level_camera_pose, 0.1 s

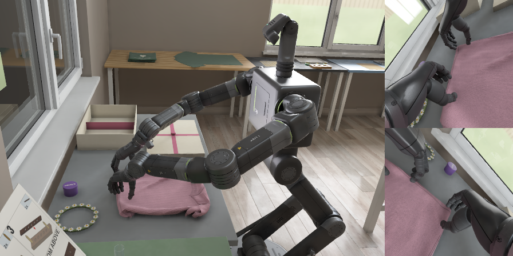R -251 779 1233, -3 100 -1, -95 -3 -31, 40, tips 15 19 125, 21 74 125, 4 74 125, -12 74 122, -27 77 109. L -222 778 1078, -4 100 4, 74 6 -67, 41, tips 15 -19 124, 21 -75 125, 4 -75 125, -13 -75 122, -28 -77 110. Base. Camera 812, 2 41 91, 100 -5 0
R437695558497600499405497469040t500500500i500500500m500500500r500500500l500500500 L445694520496600504574506433041t500500500i500500500m500500500r500500500l500500500 B500500500

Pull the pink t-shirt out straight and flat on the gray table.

R437698558497600499405497469040r500501500 L444697520496600503574505433041t500501500i500499500r500499500l500499500
